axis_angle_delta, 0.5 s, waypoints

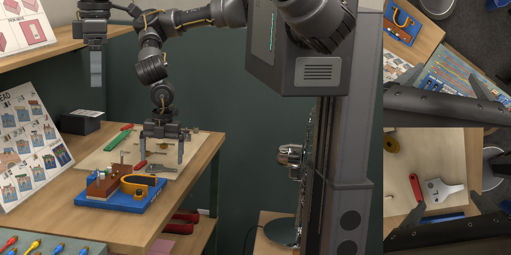R 368 -238 55, 0 0 -100, -94 35 0, 107. L 571 271 422, 0 0 -100, 0 100 0, 110. Base. Camera 580 1498 665, -17 -95 -28, -99 16 3

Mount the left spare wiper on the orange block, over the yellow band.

right position: -0.1 -0.1 -1.1; rotation: 0.08 -0.06 1.00 0.4
left position: 0.0 0.1 -0.1
base: 0.0 0.0 0.0
